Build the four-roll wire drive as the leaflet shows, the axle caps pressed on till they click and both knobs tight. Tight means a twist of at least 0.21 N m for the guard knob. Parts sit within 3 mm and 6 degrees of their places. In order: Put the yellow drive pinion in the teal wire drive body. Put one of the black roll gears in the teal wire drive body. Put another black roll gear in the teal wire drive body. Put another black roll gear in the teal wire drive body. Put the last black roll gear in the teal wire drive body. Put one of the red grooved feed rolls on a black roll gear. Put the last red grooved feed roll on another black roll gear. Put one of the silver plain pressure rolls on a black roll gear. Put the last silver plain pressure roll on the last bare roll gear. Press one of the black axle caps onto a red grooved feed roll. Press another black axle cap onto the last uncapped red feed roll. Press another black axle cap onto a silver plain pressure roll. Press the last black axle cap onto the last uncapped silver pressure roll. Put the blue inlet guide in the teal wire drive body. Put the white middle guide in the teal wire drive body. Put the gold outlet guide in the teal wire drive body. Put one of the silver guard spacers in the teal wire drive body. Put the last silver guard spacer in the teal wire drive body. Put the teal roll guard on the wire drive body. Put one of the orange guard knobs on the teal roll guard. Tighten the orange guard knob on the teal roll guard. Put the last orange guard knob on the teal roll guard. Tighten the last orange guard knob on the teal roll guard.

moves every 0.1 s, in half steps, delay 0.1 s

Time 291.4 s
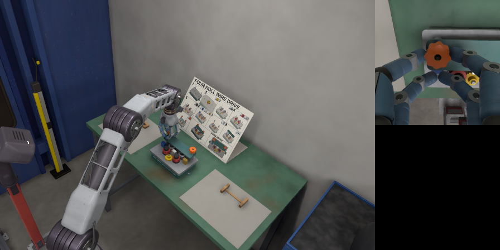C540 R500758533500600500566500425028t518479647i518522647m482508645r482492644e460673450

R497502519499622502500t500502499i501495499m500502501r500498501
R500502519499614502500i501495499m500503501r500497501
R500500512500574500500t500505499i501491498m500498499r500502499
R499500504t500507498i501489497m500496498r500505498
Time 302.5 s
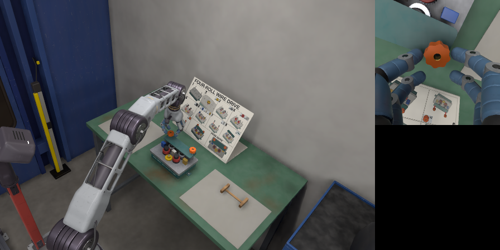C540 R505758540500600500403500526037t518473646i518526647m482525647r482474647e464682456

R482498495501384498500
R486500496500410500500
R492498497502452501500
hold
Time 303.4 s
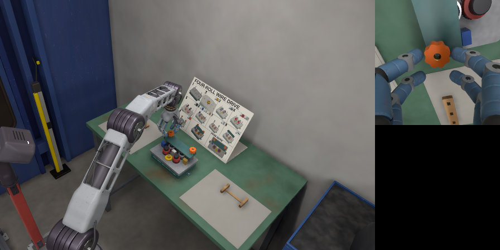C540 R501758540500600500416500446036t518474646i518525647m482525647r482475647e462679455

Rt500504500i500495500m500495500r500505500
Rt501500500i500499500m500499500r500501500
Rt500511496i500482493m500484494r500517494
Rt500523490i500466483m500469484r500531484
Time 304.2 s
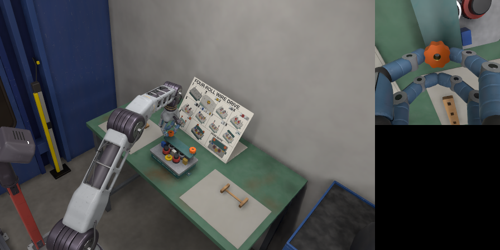C540 R501759540500600500415500448025t518479645i518520646m482505640r482495640e462679455

R514500504500586500500t500522491i500467484m500485492r500516492
R518500502500608500500t500520492i500469486m500486493r500514493
R520498499500616500500t500519493i500471488m500488495r500512494
R519500493499616502500t501518494i500473489m500490496r500511495
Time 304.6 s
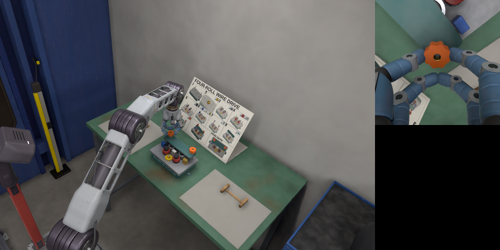C540 R504759540500600500400500500025t518479646i518521646m482505641r482495641e463681456

R517500489499616502500t501517494i500474489r500509495
R515500488499616502500t501515494i500475490m500492496r500508496
R511500486498616499500t500513496i500478492m500495498r500505498
R506500483500616500500t500512496i500480493m500497499r500503499
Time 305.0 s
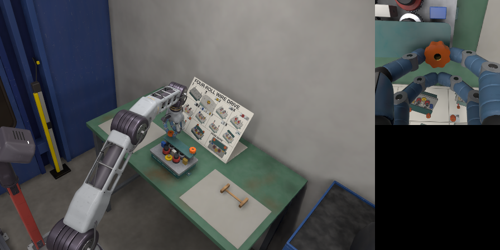C540 R507759539500600500432500573026t518479646i518521647m482506642r482494642e465681455

R503500481500618500500t500511497i500482494m500498499r500502499
R500500481499618502500t500510497i500484495m500499500r500501500
R498500482499616502500t500509497i500485495m500501500r500499500
R492500483499616502500t500508497i500486495m500502500
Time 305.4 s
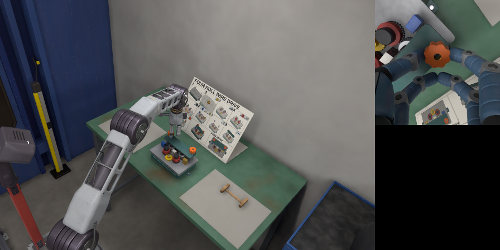C540 R509758535500600500509500600027t518479647i518521647m482506642r482493642e465678453

R488500485500616500500i500487496m500502500r500498500
R486500489500616500500t500507498i500488496m500502501r500498501
R483500489500618500500t501510497i500485495m500498500r500502500
R483500494499618502500t501512496i500482493m500495498r500505498
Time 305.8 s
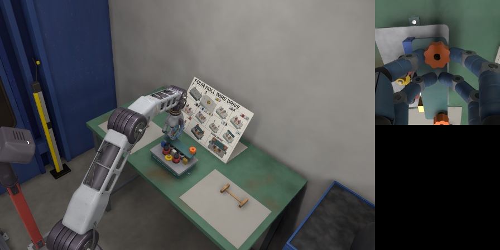C540 R507758532500600501579499561027t518478646i518521647m482508643r482492643e464675450

R481500497499616502500i500482494
R482500502500616500500t500511496i500483494m500497499r500503499
R481500507500616500500t500510497i500484495m500499500r500501500
R482500510500616500500i500485495m500500501
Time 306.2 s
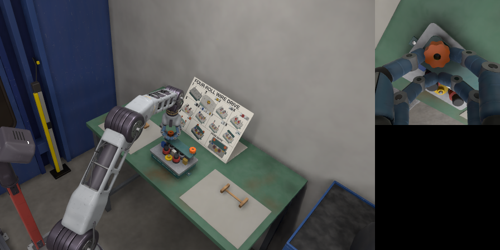C540 R503759531500600500599500483026t518479646i518521647m482507642r482494642e462672449

R484500513500618500500t500509497r500500499
R487500516500618500500i500486496m500501500r500499500
R491500518499616502500t500507497i500487496m500501500r500498500
R495500518499616502500t501507498i500488497m500502500r500498501
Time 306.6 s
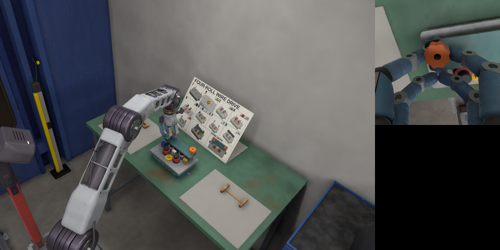C540 R500759533501600500554500416027t518479646i518521647m482508643r482493642e460673450

R499502521500616500500i500487496m500501500
R501502517500592500500t501510497i500484495m500497499r500503499
R502500508500548500500t500511496i500482494m500496498r500504498
Ri500483494
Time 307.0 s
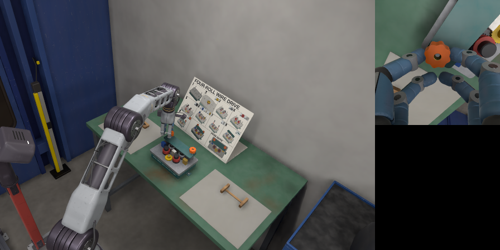C540 R499759537500600500480500402027t518479646i518522647m482509643r482491643e460676453

Rt500509497i500484495m500499500r500501500
hold
R501500498500490500500t500504499i500492498
R501500496500474500500t500501500i500499500
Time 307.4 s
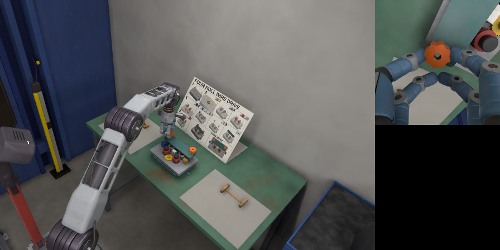C540 R499759537500600500474500404027t518479646i518522647m482507643r482493643e460676453

R501500491500446500500t500499500i500501500m500500499r500500499
R502502487501414498500m500501500r500499500
R504502483503392499500t500499500i500501500r500498500
R505500482500384500500m500502500r500498500
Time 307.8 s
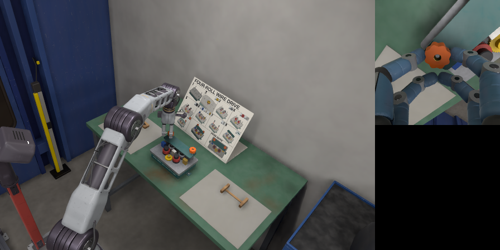C540 R499759535501600500510500400031t518477647i518524647m482508643r482492642e460675452

R510500485500382500500t500495499i500505499m500506500r500494500
R513500487500382500500i500504499m500513502r500488502
R517500489500382500500t500496500i500503499m500514503r500486503
R516500494500382500500t500499500i500499500m500512503r500488503
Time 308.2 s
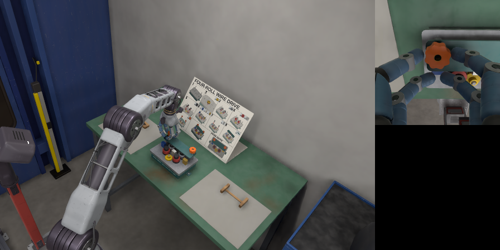C540 R501759532500600500580500440037t518474646i518527647m482513643r482487643e461673450

R517500496501382498500t500501501r500493502
R519500500503384499500m500504501r500496501
R518498505500384500500r500498501
R518500509500382500500
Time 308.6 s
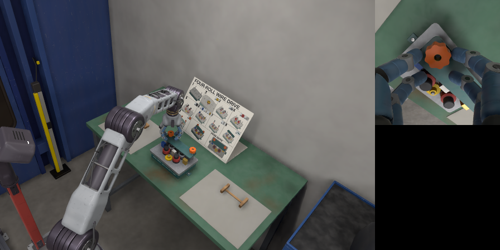C540 R504759531500600501598499519037t518473647i518526647m482524646r482476646e462673449

R514500511500382500500
R513500513500382500500
R508502517501382498500
R505500518501382498500
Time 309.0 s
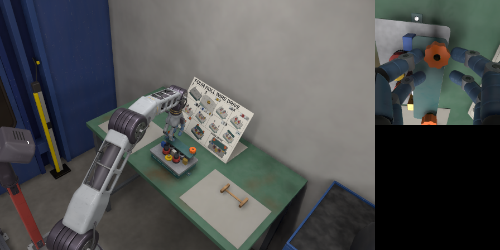C540 R508759533500600500551500586036t518474647i518526647m482525646r482474647e465677452

R501500517500384500500
R498500518500384500500
R494500517500382500500
R490502515501382498500
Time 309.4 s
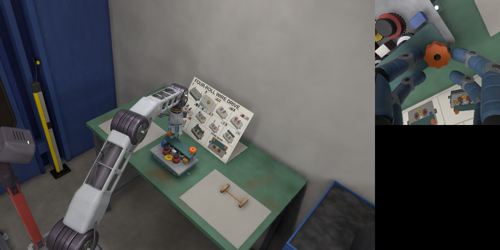C540 R508758537500600500471500596036t518474647i518526647m482525646r482474647e465680454

R487502513501382498500
R483498511500384500500
R483500508500384500500
R481500504500382500500
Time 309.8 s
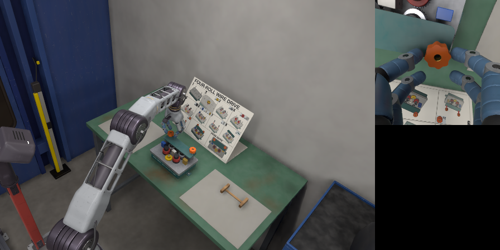C540 R506759540500600500410500543036t518474647i518526647m482525646r482474647e464682456

R481500500500382500500
R483500496500382500500
R487498494502408501500
R492500497502452501500
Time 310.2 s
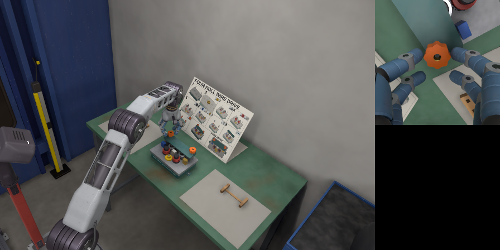C540 R502759540500600499408500461036t518474647i518526647m482525646r482474647e462681456

hold
R500500500
hold
Rt500504500i500496500m500497500r500503500
Rt500506500i500495500m500496500r500505500
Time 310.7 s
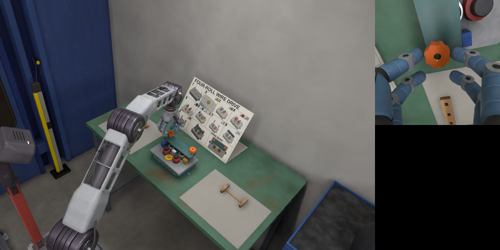C540 R501759539500600500418500443036t518474647i518526647m482525646r482474647e462679455

Ri500495500
Rt500505500i500499500m500496500r500505500
Rt500506498i500492497m500494498r500507498
Rt500518493i500475490m500478491r500523491
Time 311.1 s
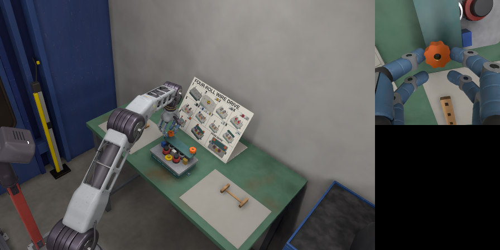C540 R501759539500600500418500443030t518478647i518523647m482521646r482479647e462679455

Rt500527486i500462480m500466482r500534481
Rt500525488i500464483m500474487r500526486
R502500501500510500500t500523490i500467485m500486494r500514493
R504498501500526500500t500520492i500471488m500490496r500510496
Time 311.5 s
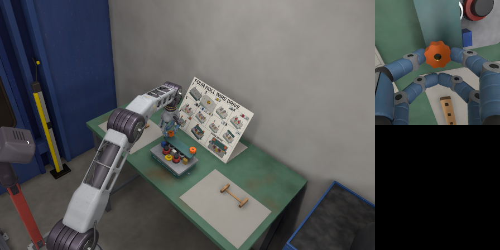C540 R501759540500600500418500443026t518480646i518522646m482506640r482495640e462680456

R508498503498554499500t501518493i500474490m500492497r500507497
R514500504498586499500t501516494i500476491m500495498r500506498
R518500502500610500500t501515495i500479493m500497499r500504499
R518498498500618500500t500513496i500481494m500498500r500502500
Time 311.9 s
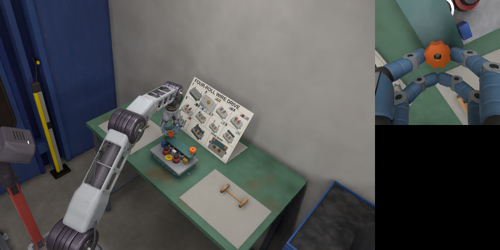C540 R503759540500600500403500476026t518480646i518522646m482506641r482494641e463681456

R518500495499618502500t500512496i500482495m500500501r500501500
R517500492499616502500t500511496i500484495m500501501r500499500
R515500488500618500500t500510497i500487496m500503501r500497501
R511500486500618500500t500508498i500489497m500505502r500495502
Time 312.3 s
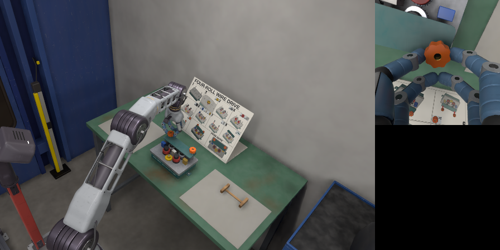C540 R507759539500600500417500556027t518479647i518522647m482508643r482493642e465682456

R508500484500618500500t500507498i500490498m500506502r500495502
R505500482499618502500i500491498r500495502
R500500481499618502500m500503501
R498500482499616502500
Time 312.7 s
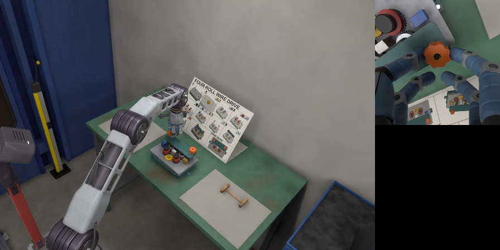C540 R508759536500600500486500599028t518479647i518522647m482513644r482488644e465679454

R494500484500616500500i500490497m500500499r500500499
R491500485500618500500t501508497i500489497m500499499r500501499
R487500487500618500500t501509497r500502499
R485500490499618502500t501511497i500486496m500496499r500504499
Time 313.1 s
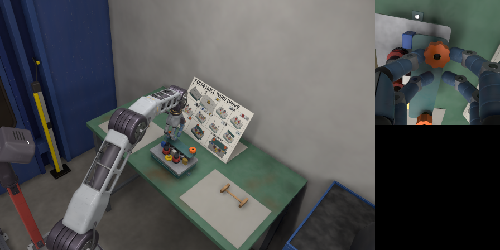C540 R507759532500600501563499577028t518479647i518522647m482513644r482487644e464675451

R483500494499618502500t500514496i500484495m500493498r500507498
R482500498499618502500t500514495i500483494
R482500502500618500500t500512496i500485495m500497499r500503499
R481500507500618500500t500510497i500488496m500503501r500497501
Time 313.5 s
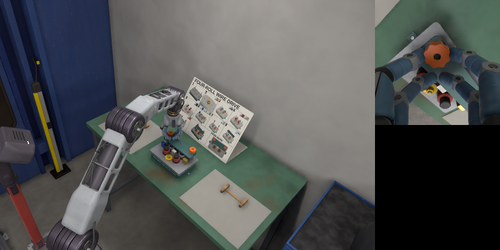C540 R504759531500600500600500505027t518479647i518522647m482508643r482493643e462673449

R482500510500618500500t500508497i500491497m500506502r500494502
R485500512499618502500t500507498i500492498m500507502r500493502
R490500515499618502500t501505498i500493498m500506502r500493502
R494502517500618500500t501506498i500492498m500503501r500497501
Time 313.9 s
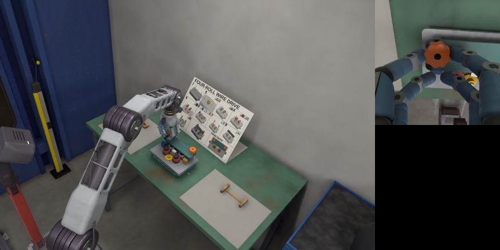C540 R500759532500600500570500429028t518479647i518523647m482512644r482489644e460673450

R495502518500616500500t501509497i500488496m500498499r500502499
R500500519500616500500t500512496i500484495m500493497r500508497
R502500516499592502500t500513496i500482494m500491497r500509497
R502500508500550500500
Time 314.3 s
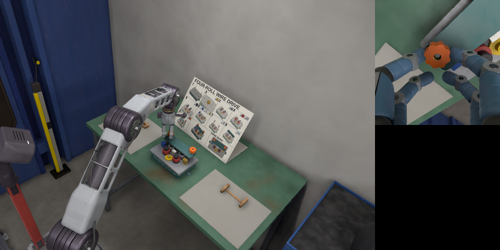C540 R499759536500600500495500400027t518479647i518522647m482513644r482488644e460675452

Rm500497499r500503499
Rt500510497i500486496m500502501r500498501
Rt500508498i500489497m500505502r500495502
R501500498500490500500t500504499i500494499m500502501r500498501
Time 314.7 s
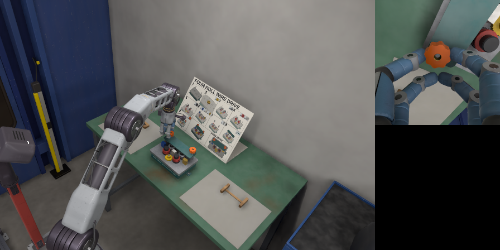C540 R499759537500600500473500404027t518479647i518522647m482508642r482493642e460676453

R501500496500474500500t500501500i500499500m500498499r500502499
R501500491500446500500t500499500i500501500m500498499r500502499
R500500486500412500500r500501499
R502502482500390500500i500501500m500501500r500499500
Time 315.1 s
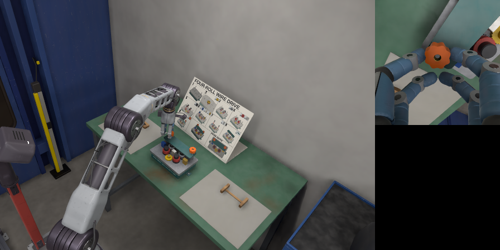C540 R499759536500600500492500400029t518478648i518523647m482509643r482492643e460675453

R506502483500384500500t500499500i500501500r500498500
R510500485501382498500t500495499i500504499m500506500r500494500
R513498487501382498500t500494499i500505499m500512502r500487502
R517498489500382500500t500496499i500503499m500514503r500486503
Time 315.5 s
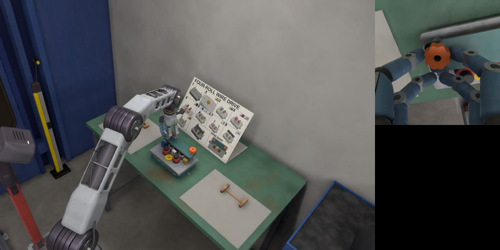C540 R500759533500600500566500425033t518476647i518525647m482510643r482490643e460673450

R519502493500382500500t500500499i500500501m500511503r500489503
R517500496500382500500t500502500i500498500m500507502r500493502
R518500502501382498500
R518500505501382498500m500502501
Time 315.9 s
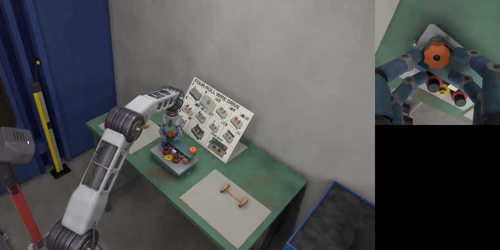C540 R504759531500600500600500499039t518473646i518527647m482524646r482477646e462673449

R517500506500382500500
R514500511500382500500
R512502515500382500500r500499500
R508500517500382500500
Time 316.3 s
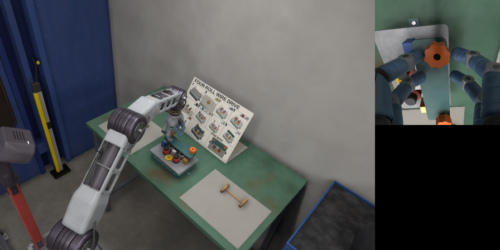C540 R507759532500600500567500574036t518474647i518526646m482526647r482475646e464675451

R505500518500382500500
R501500520500382500500
R497500519501382498500
R494500517501382498500
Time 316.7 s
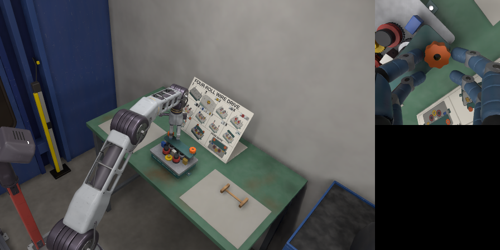C540 R508759536500600500490500599036t518474647i518526646m482526647r482474646e465680454

R490500515500382500500
R487500513500382500500
R483500511502382501500
R482500505500382500500
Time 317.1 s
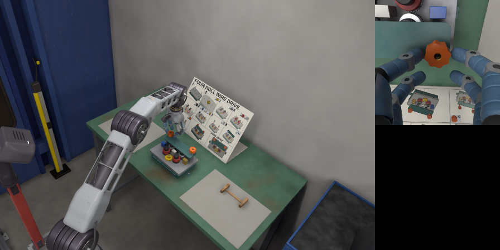C540 R507759539500600500419500559036t518474647i518526646m482526647r482474646e465682456

R482502502501382498500
R479500499501382498500
R482498495500384500500
R487500494500408500500
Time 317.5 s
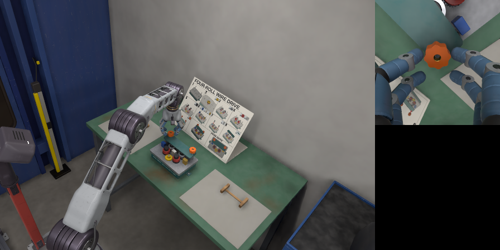C540 R503759540500600500402500479036t518474647i518526646m482526647r482474646e463681456

R493500496500452500500
hold
hold
hold
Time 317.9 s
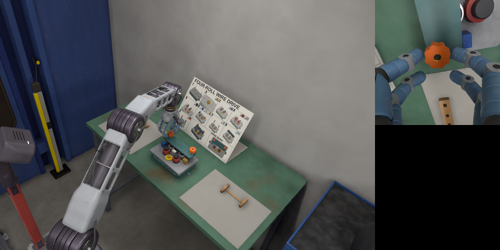C540 R501759539500600500419500441036t518474647i518526646m482526647r482474646e462679455

Rt500504500i500497500m500496500r500503500
Rt500507500i500493500m500493500r500506500
Rt500510500i500490500m500490500r500509500
Rt500505500i500489500m500495500r500511500
Rt500499500i500501500m500495500r500504501
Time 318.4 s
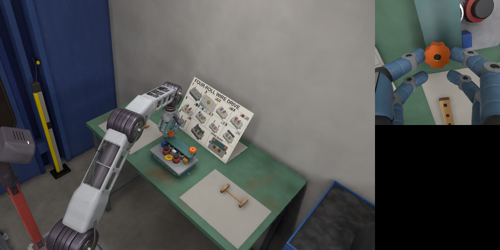C540 R501759539500600500419500441029t518478647i518523647m482520647r482479646e462679455

Rt500499499i500501499m500495500r500504500
Rt500510497i500487496m500491497r500507497
Rt500523491i500469487m500475488r500524488
Rt500533484i500456476m500464476r500536477
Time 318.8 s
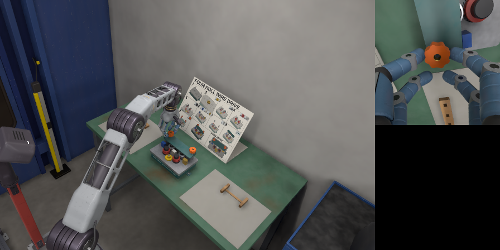C540 R501759539500600500419500441029t518478647i518523647m482513646r482486646e462679455

Rt500535481i500453471m500467476r500533477
R502500501500508500500m500470479r500530480
R503500502500526500500
R507500504500554500500t501534482
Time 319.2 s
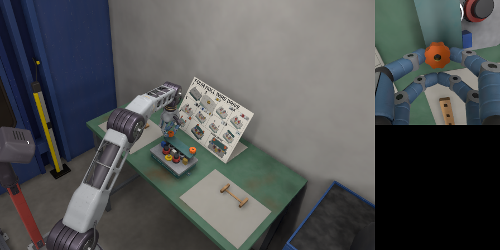C540 R501759539500600500418500443025t518480646i518521647m482504642r482495642e462679456

R513500506500584500500
R517500504500604500500
R519500500500612500500
R518500498500614500500
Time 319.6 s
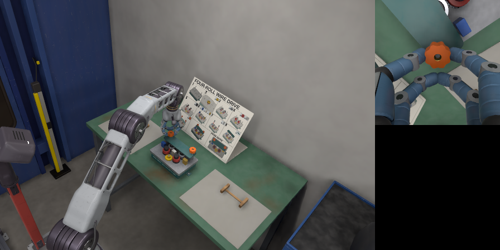C540 R504759540500600500400500492025t519480646i518521647m482505642r482495642e463681456

R516500494500614500500
R514500490500614500500
R512500489499614502500
R510500485499614502500
